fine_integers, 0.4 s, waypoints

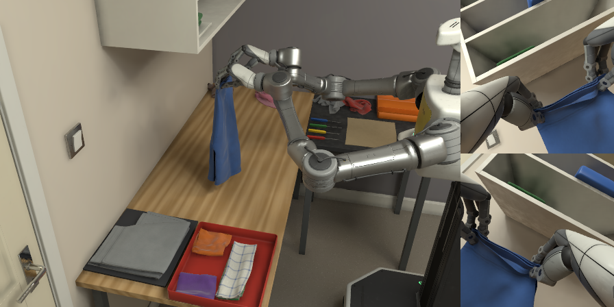R 834 -81 526, 76 18 -62, 63 0 77, 0, tips 17 39 135, 26 54 136, 7 56 137, -11 52 132. L 836 68 525, 76 -20 -62, -64 1 -77, 0, tips 17 -41 135, 26 -56 136, 9 -58 137, -11 -51 132. Base. Camera 423 1569 1195, 21 -82 -53, -97 -25 0
83411,-8084,52644,16678,18135,9856,0,1659,3895,13458,2566,5408,13570,726,5564,13742,-1144,5179,13166,83600,6808,52537,-16539,18341,-9918,0,1698,-4143,13479,2606,-5633,13641,856,-5848,13706,-1141,-5126,13162,0,0,0

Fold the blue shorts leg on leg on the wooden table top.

82126,-8156,48294,16075,17766,10346,0,2262,8408,10951,1750,2739,12082,546,3858,12793,-1141,5150,13153,81957,6873,48217,-16144,17692,-10351,0,2353,-8649,10885,1797,-2864,12187,501,-4016,12707,-1141,-5209,13160,0,-2,-2
